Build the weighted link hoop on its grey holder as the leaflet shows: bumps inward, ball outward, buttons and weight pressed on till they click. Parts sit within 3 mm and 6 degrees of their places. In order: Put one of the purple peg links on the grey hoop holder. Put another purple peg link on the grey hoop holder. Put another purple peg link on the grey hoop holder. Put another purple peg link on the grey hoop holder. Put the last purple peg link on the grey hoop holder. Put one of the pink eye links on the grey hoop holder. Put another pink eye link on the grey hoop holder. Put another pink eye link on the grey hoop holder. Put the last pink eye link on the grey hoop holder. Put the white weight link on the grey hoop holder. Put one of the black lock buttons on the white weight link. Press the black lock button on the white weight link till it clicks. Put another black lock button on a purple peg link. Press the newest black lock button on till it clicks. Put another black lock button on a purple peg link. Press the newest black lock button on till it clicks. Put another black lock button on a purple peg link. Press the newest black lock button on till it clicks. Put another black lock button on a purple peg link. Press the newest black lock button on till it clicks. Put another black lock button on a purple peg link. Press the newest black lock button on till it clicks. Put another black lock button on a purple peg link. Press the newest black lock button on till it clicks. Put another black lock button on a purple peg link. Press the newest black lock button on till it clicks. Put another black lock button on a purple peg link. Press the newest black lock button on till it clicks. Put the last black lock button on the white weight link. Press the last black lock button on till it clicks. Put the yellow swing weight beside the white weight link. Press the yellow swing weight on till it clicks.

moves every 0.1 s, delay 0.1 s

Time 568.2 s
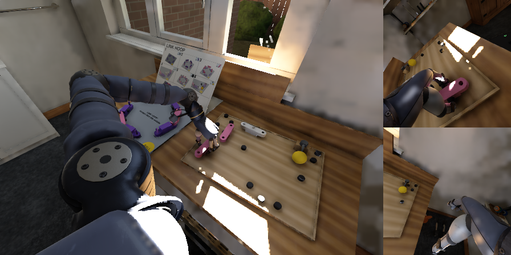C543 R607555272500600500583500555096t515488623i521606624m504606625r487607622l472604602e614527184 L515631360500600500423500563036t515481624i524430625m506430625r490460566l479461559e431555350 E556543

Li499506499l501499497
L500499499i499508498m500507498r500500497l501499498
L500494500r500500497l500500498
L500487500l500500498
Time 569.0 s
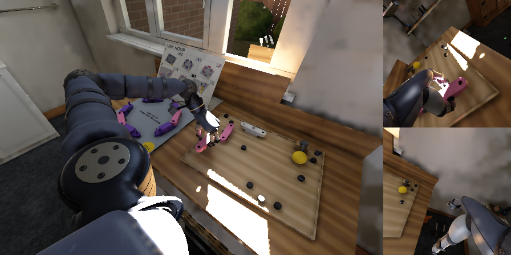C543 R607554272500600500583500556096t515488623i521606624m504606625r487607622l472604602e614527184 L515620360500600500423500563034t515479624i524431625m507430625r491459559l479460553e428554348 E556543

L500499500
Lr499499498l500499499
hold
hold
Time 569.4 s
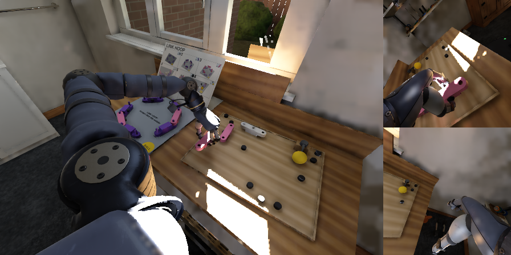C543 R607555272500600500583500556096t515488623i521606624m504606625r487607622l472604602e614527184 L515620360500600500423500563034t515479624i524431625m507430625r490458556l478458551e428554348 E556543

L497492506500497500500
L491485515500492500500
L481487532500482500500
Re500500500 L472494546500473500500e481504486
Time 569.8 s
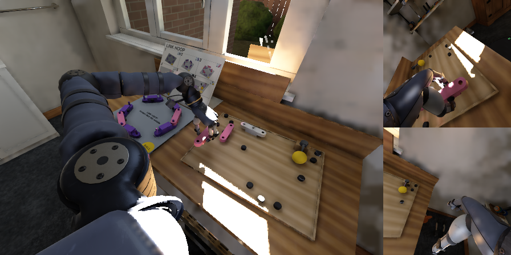C543 R607555272500600500583500556096t515488623i521606624m504606625r487607622l472604602e613527184 L512616365500600500418500557034t515479624i524431625m507430625r490458556l478458551e426554347 E556543

L468498553500469500500
L468499554500469500500
L467500554500469500500
L468500553500469500500
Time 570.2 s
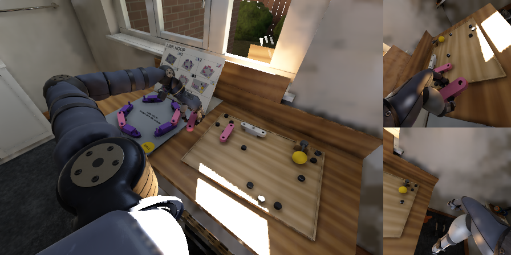C543 R607555272500600500583500556096t515488623i521606624m504606625r487607622l472604602e614527184 L498615390500600499400500510034t515479624i524431625m507430625r490458556l478458551e419555341 E556543

L468500554501469500500
L468499554501469501500
L468500554501469501500
L469500554501469500500
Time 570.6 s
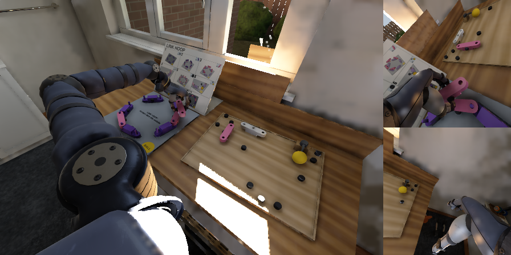C543 R607554272500600500583500556096t515488623i521606624m504606625r487607622l472604602e614527184 L486615410500600499405500470034t515479624i524431625m507430625r490458556l478458551e419554341 E556543

L469500554501469500500
L469500554501469501500
L469502554501469501500
L471505551501471501500
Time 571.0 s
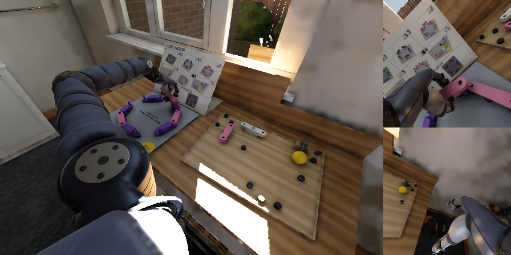C543 R607554272500600500583500555096t515488623i521606624m504606625r487607622l472604602e614527184 L470615436501600499432500427034t515479624i524431625m507430625r490458556l478458551e426554347 E556543

L480512535501480501500
L490517518501490501500
L497513507501496501500
hold
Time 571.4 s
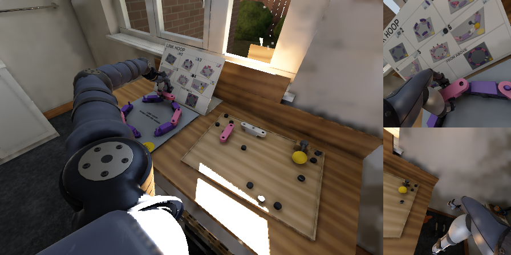C543 R607555272500600500583500555096t515488623i521606624m504606625r487607622l472604602e614527184 L464620446500600500448500415033t515479624i524431625m507431625r490458556l478458551e433555351 E556543

hold
hold
hold
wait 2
L501502501497500501500
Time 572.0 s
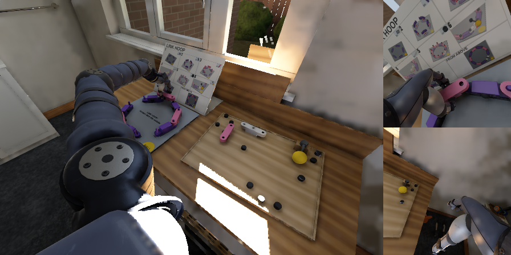C543 R607554272500600500583500555096t515488623i521606624m504606625r487607622l472604602e614527184 L465621446500600500448500415033t515479624i524431625m507431625r490458556l478458551e434555352 E556543

L502503503495500501500
L502504503
L501504501
L500504500t502486497i500506499m499507498r500499499
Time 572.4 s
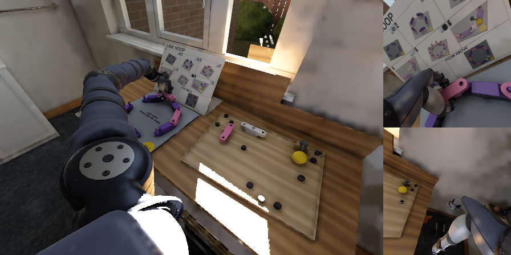C543 R607555272500600500583500555096t515488623i521606624m504606625r487607622l472604602e614527184 L465622447499600496448496415033t515479624i524431625m507431625r490458556l478458551e438556354 E556543

L500504500
L500506500
L500509500
L500510500
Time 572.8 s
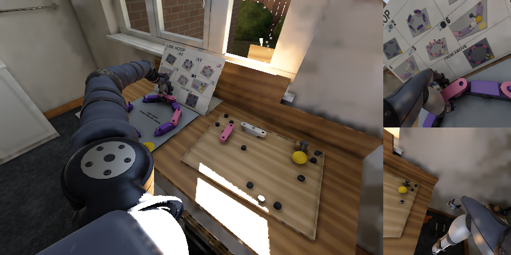C543 R607555272500600500583500556096t515488623i521606624m504606625r487607622l472604602e614527184 L465625447499600496448496415033t516479624i524431625m506431625r490457556l478458551e439557354 E556543

L500509500
L500508500
L500505500
L500505500
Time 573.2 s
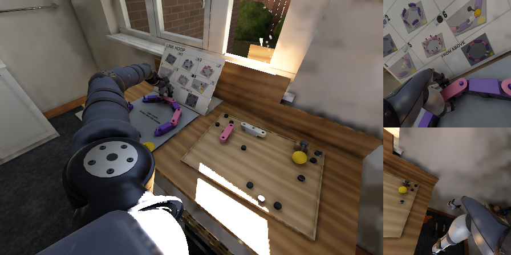C543 R607554272500600500583500556096t515488623i521606624m504606625r487607622l472604602e614527184 L465628447499600496448496415033t516479624i524431625m506431625r490457556l478458551e440558355 E556543

hold
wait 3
L499507500
L499509500499500500500
L499509500
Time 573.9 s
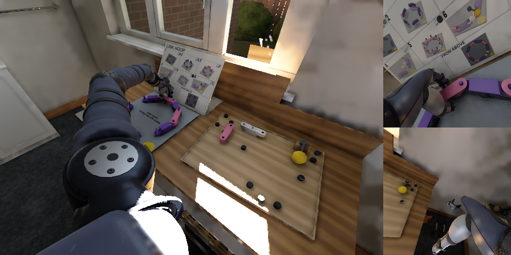C543 R607555272500600500583500555096t515488623i521606624m504606625r487607622l472604602e614527185 L465628448499600496448496415033t516479624i524431625m506431625r490457556l478458551e440558355 E556543

hold
hold
hold
hold
L500501500t500486498m500506499
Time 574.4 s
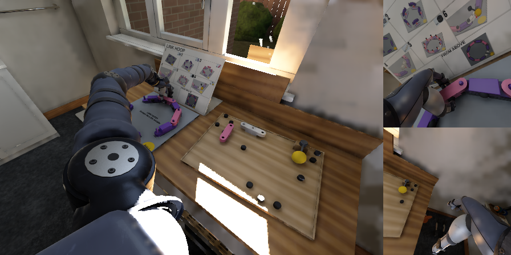C543 R607555272500600500583500556096t515488623i521606624m504606625r487607622l472604602e614527185 L465628448499600496448496414033t516479624i524431625m506431624r490457556l478458551e441558356 E556543

L500494501
L499490501499501498500
L499486501499502495500
hold
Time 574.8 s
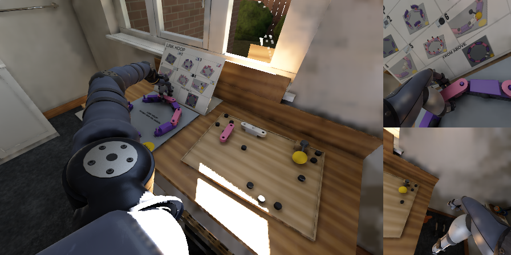C543 R607554272500600500583500556096t515488623i521606624m504606625r487607622l472604602e614527184 L465625447501600494447495415033t515479624i524431625m506431625r490457556l478458551e440557354 E556543

L500496500
hold
hold
hold
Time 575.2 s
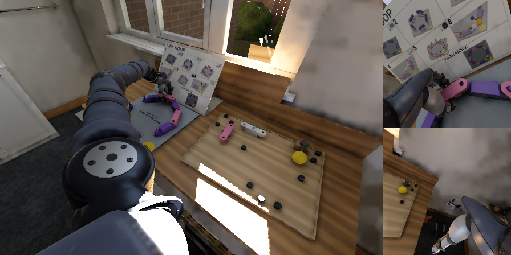C543 R607554272500600500583500556096t515488623i521606624m504606625r487607622l472604602e614527184 L465623447503600494446496416033t515479624i524431625m506431625r490457556l478458551e441557355 E556543

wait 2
L500493500501499502500
L500488500501499503500
L500490500501499502500
hold
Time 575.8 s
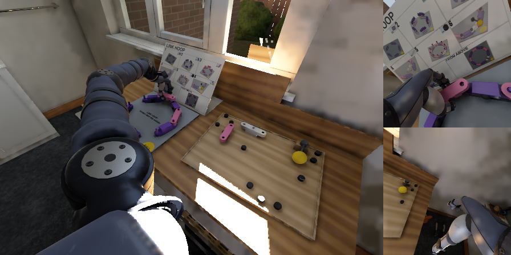C543 R607554272500600500583500556096t515488623i521606624m504606625r487607622l472604602e614527184 L465621447501600495447496415033t515479624i524431625m506431625r490457556l478458551e439556354 E556543

hold
hold
hold
hold
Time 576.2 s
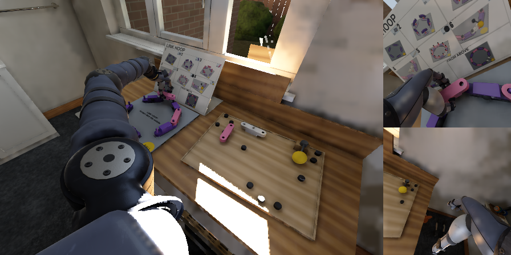C543 R607554272500600500583500555096t515488623i521606624m504606625r487607622l472604602e614527184 L465620448500600495448496415033t515479624i524431625m506431625r490457556l478458551e439556354 E556543

hold
L501502499500500501500
L501504498500499502500
L500505498
L500504499
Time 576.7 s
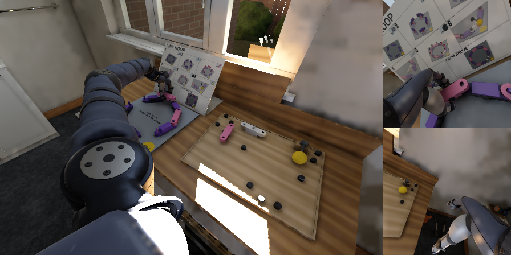C543 R607554272500600500583500556096t515488623i521606624m504606625r487607622l472604602e614527184 L465621447498600495448495415033t515479624i524431625m506431625r490457556l478458551e438556354 E556543

L500504499
L500504500
L500506500
L500508500
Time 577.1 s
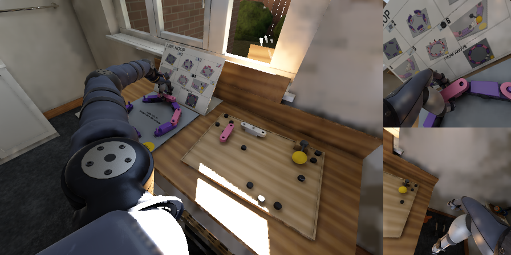C543 R607554272500600500583500556096t515488623i521606624m504606625r487607622l472604602e614527184 L465624447498600495448495415033t515479624i524431625m506431625r490457556l478458551e439556354 E556543

L500510500
L500510500
L500508500
L500505500
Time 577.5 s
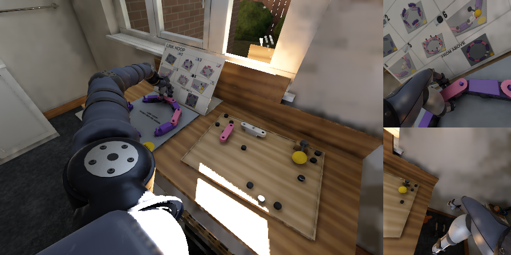C543 R607554272500600500583500556096t515488623i521606624m504606625r487607622l472604602e614527184 L465627447499600495448495414033t515479624i524431625m506431625r490457556l478458551e440557354 E556543

hold
L500504500t502486497
hold
hold
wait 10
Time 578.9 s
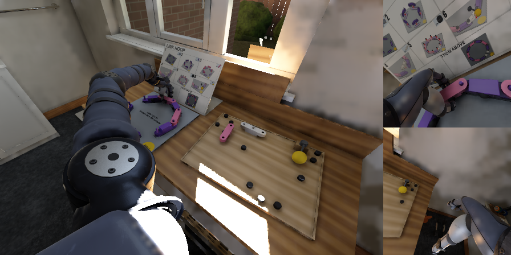C543 R607554272500600500583500555096t515488623i521606624m504606625r487607622l472604602e614527184 L465628447499600495449495414033t515479624i524431625m506431625r490457556l478458551e440558355 E556543

L499507500498501498500
L499510501498501496500
L499510501498501497500
hold
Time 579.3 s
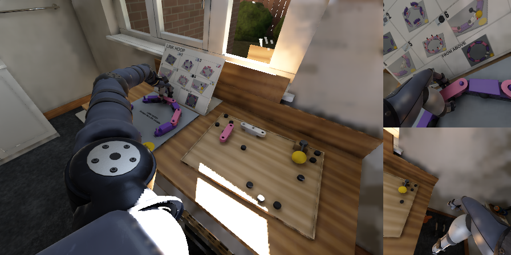C543 R607555272500600500583500556096t515488623i521606624m504606625r487607622l472604602e614527185 L465628448503600494448496415033t516479624i524431625m506431625r490457556l478458551e443560357 E556543

hold
hold
hold
hold
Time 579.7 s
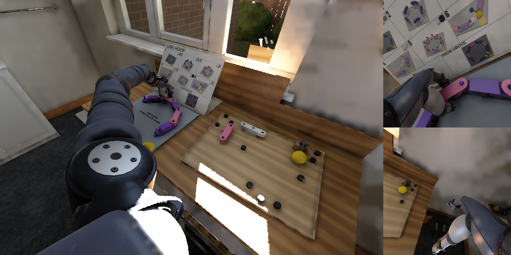C543 R607555272500600500583500556096t515488623i521606624m504606625r487607622l472604602e614527185 L465628448503600493448496415033t516480624i524431625m506431625r490457556l478458551e443560356 E556543

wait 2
Lt500493499i499503499m500503499
L500506500t500500499i500501500m500501500
L500504500t500501500i500499500m500499500
L500500500t500502500i500497500m500497500
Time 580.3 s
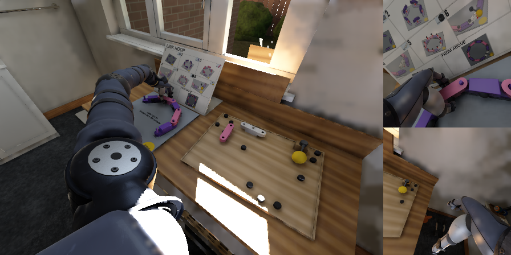C543 R607554272500600500583500555096t515488623i521606624m504606625r487607622l472604602e614527184 L465629448503600493447496415035t516481624i524431625m506431625r490457556l478458551e443560356 E556543

L500491499t500503500i500496500m500496500
L501482498t500507500i500490500m500490500r500501502l500501501
L506473494501506500500t500510500i500487500m500487500r500502506l500500503
L513469489501513500500t499507500i500489500m500489500r500501504l500501504
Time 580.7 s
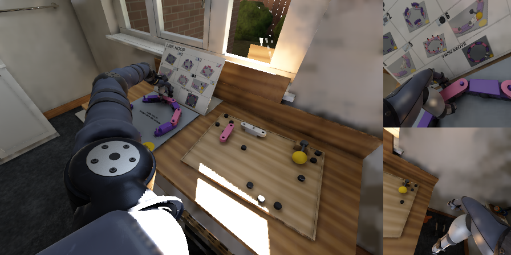C543 R607554272500600500583500556096t515488623i521606624m504606625r487607622l472604602e614527184 L465626447502600493447495415045t516485624i524425625m506425625r490458556l478458551e441558355 E556543

L522476482501521500500
L530487475501527500500r500502503l501502504
L536496470500531500500r500502504
L537499468500532500500l501501503
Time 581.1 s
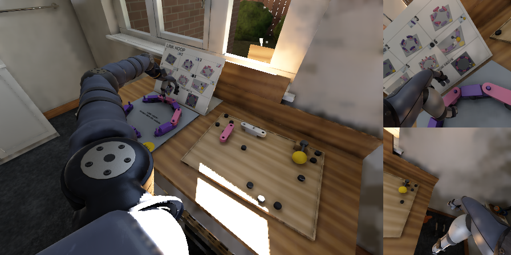C543 R607554272500600500583500555096t515488623i521606624m504606625r487607622l472604602e614527184 L474616440500600495426497433063t515492624i524415625m506415625r490460561l478460556e436555353 E556543

L539501466500532500500i499500500r500500502
L541500465501532499500l500500501
L544500463501531499500r500499501l500500501
L545500462500530499500r500499501e510499506
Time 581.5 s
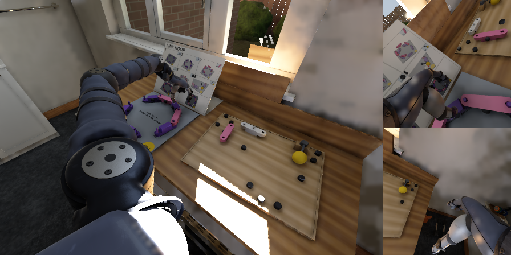C543 R607554272500600500583500556096t515488623i521606624m504606625r487607622l472604602e614527184 L493616424498600497402497480063t515492624i523414625m506414625r490461565l479461559e437555353 E556543

L545501461500528500500e512499506
L546500461500526499500e513500506
L546500461500524499500e516500507
L546499461500522499500
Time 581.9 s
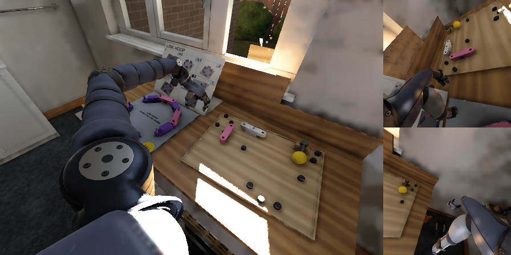C543 R607555272500600500583500555096t515488623i521606624m504606625r487607622l472604602e614527184 L509616409497600499401498516063t515492624i523414625m506414625r490460566l479461560e441555355 E556543

L545500461500519499500
L545501461500516499500
L545505462500513499500
L542509465500511499500
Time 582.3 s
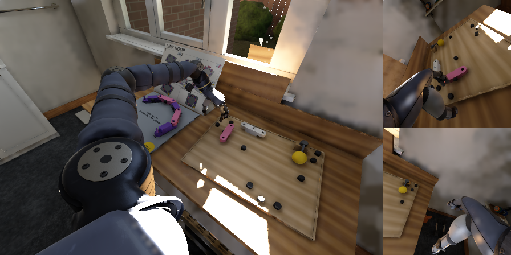C543 R607555272500600500583500555096t515488623i521606624m504606625r487607622l472604602e614527184 L529617393498600500410499544063t515492624i523414625m506414625r490460566l479461560e449556358 E556543

L528515475500507499500
L514517487500503499500e509502502
L504512496
L501504500500500499500
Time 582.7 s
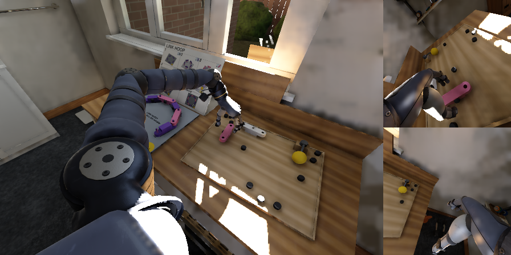C543 R607555272500600500583500555096t515488623i521606624m504606625r487607622l472604602e613527184 L541622382499600500416499554063t515492624i523414625m506414625r490460566l479461560e456557360 E556543

hold
hold
hold
L499509500t500494500i500505500m500504500
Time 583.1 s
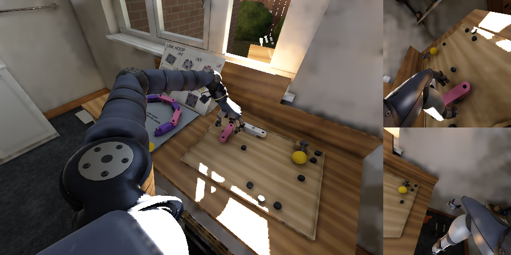C543 R607554272500600500583500555096t515488623i521606624m504606625r487607622l472604602e614527184 L542623382500600500416500554063t515492624i523414625m506414625r490460566l479461560e457557360 E556543

L499518501m500505500
L500520501t500494500i500505500m500505500
L500515500t500496500i500505500m500505500
L500508500t500496500i500505500m500505500
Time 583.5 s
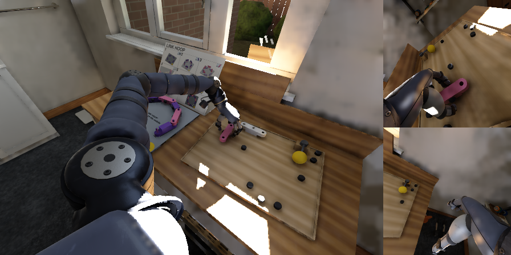C543 R607554272500600500583500556096t515488623i521606624m504606625r487607622l472604602e614527184 L542629382500600500416500554051t515486624i523420625m506420625r490460566l479461560e458559360 E556543

Lt500496500i500505500m500505500
L500500500t500496500i500505500m500504500
Li500504500m500504500
Lt500497500i500504500m500504500
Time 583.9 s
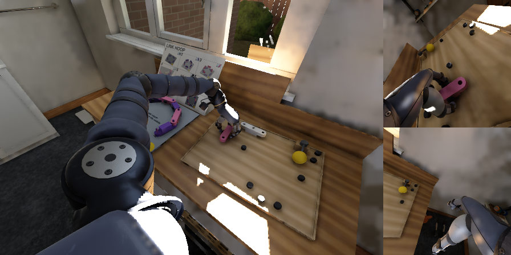C543 R607554272500600500583500556096t515488623i521606624m504606625r487607622l472604602e614527184 L542631382500600500416500554039t515481624i523427625m506426625r490460566l479461560e458560360 E556543

Lt500497500i500504500m500504500
Lt500497500i500504500m500504500
Lt500501500i501500500m500499500
Lt500495499i500502499m500501499l500500499
Lt501489499i499504499m500504499r500500497l500500497
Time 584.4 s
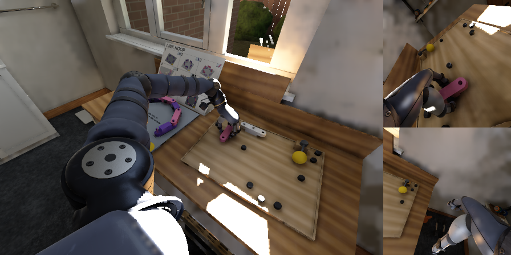C543 R607554272500600500583500555096t515488623i521606624m504606625r487607622l472604602e614527184 L542631382500600500416500554036t515481624i524430625m506429625r490460566l479461560e458560360 E556543

Lt501485498i499506499m500507499l501500497
L500499500t501487498r500500497
L500494500t501486497i499509498m499508497r500500497l501499498
L500487500m499508497l501499498
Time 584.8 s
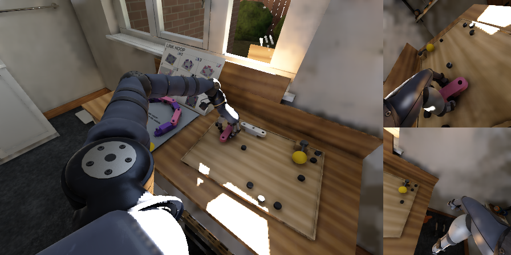C543 R607554272500600500583500555096t515488623i521606624m504606625r487607622l472604602e614527184 L542631382500600500416500554034t515478624i523430625m507429625r490460563l479461557e458560360 E556543

L500475500r500500497l500500498
L500468499m500507498r500500497l500500498
L500477499
Li500508499r500499498l500499498
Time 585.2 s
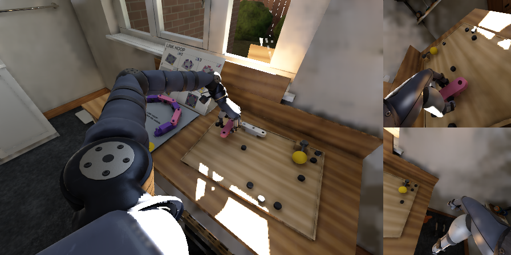C543 R607554272500600500583500556096t515488623i521606624m504606625r487607622l472604602e614527184 L542622382500600500416500553034t515479624i523430625m506430625r490460559l479460554e456558360 E556543

hold
hold
Lr500499499l500499499
hold
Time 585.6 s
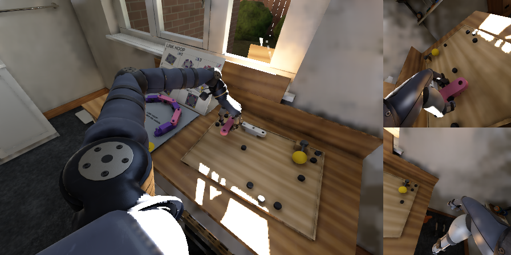C543 R607554272500600500583500556096t515488623i521606624m504606625r487607622l472604602e614527184 L541620382500600500416500554034t515479624i524430626m506430625r490459557l478459552e456557359 E556543

L500499500
Lr499499499
L499498500500499499500
L494492503500495499500
L486486507500490500500
L472487515500480500500
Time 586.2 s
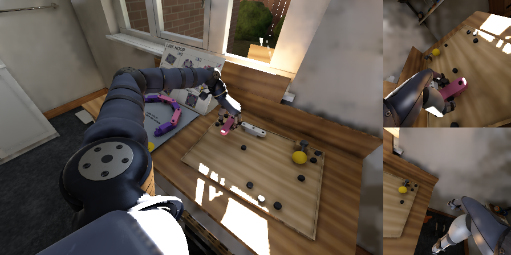C543 R607554272500600500583500556096t515488623i521606624m504606625r487607622l472604602e613527184 L540618383500600500413500549034t515479624i524430626m506430625r490458556l478458551e452556359 E556543

L458492521500471500500
L451497524500467500500
L451499524500467500500
L453500524500467500500
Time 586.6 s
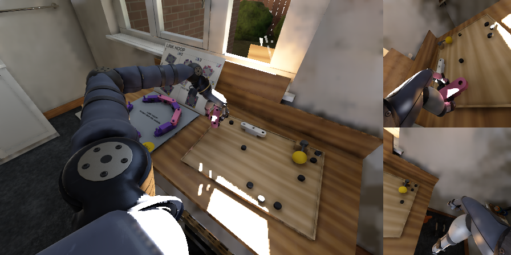C543 R607554272500600500583500556096t515488623i521606624m504606625r487607622l472604602e614527184 L525615390500600500401500516034t515479624i524431626m506430625r490458556l478458551e437554353 E556543

L453500524500466500500
L452500524500466500500e469497479
L452499524500467500500e474498480
L452499524500467500500e477498482
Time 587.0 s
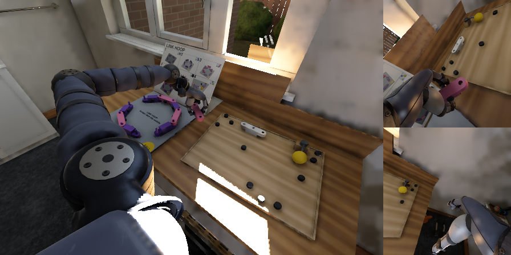C543 R607554272500600500583500555096t515488623i521606624m504606625r487607622l472604602e614527184 L505615401500600500406500466034t515479624i524431626m506430625r490458556l478458551e422552344 E556543

L453499524500466500500e481497483
L453500524500466500500
L453500524500467500500
L452500524500467501500
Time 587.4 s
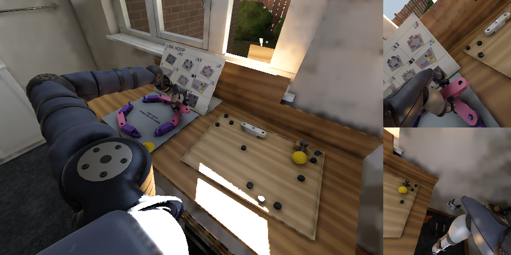C543 R607555272500600500583500556096t515488623i521606624m504606625r487607622l472604602e614527184 L482615413501600500438500422034t515479624i524431626m506430625r490458556l478458551e413551336 E556543

L452500525500466501500
L453500524500466500500
L452500524500466500500
L452499524500466501500e503504504
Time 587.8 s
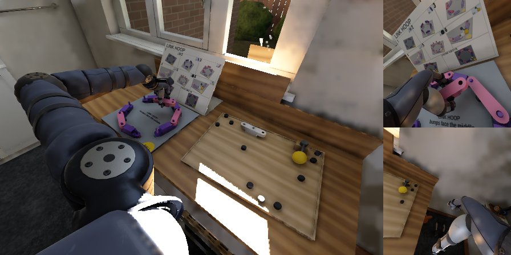C543 R607555272500600500583500556096t515488623i521606624m504606625r487607622l472604602e614527184 L464615422501600500476500403034t515479624i524431626m506430625r490458556l478458551e412550335 E556543

L453499525500466501500
L453500525500466500500
L453501524500466500500
L453503524500466501500
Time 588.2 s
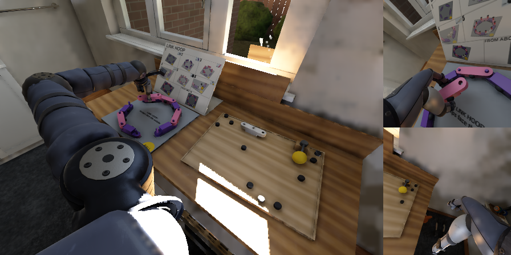C543 R607555272500600500583500555096t515488623i521606624m504606625r487607622l472604602e614527184 L441615434501600500532500405034t515479624i524431626m506430625r490458556l478458551e416551339 E556543

L456505523500468501500
L469512516500478501500
L484517508500488501500
L495513503
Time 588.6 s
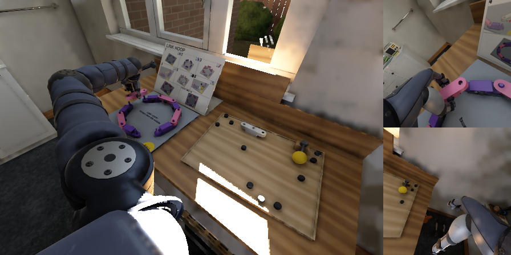C543 R607555272500600500583500555096t515488623i521606624m504606625r487607622l472604602e614527184 L426617442501600500564500423034t515479624i524431626m506430625r490458556l478458551e423552345 E556543

Lt502485497i498508498r500499499
L500500500
hold
hold
